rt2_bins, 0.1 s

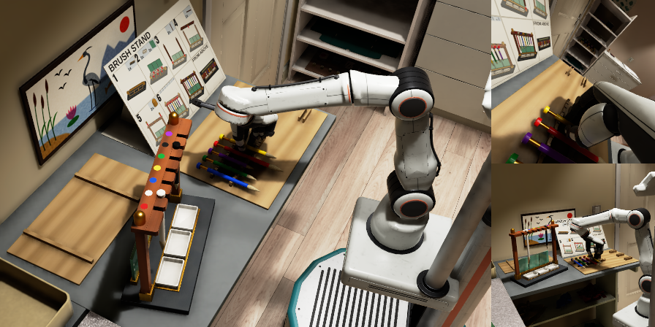R 542 -23 937, 0 0 -100, -20 -98 0, 5, tips 21 53 176, 33 80 178, 9 80 177, -14 57 89, -30 56 80. Base. Camera 296 1187 2159, 13 -67 -73, -96 -26 7

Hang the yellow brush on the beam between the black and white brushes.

0 128 129 136 129 127 128 255 128 128 128 128 128 128 128 128 128 128 128 127 128 128 128 128 128 128
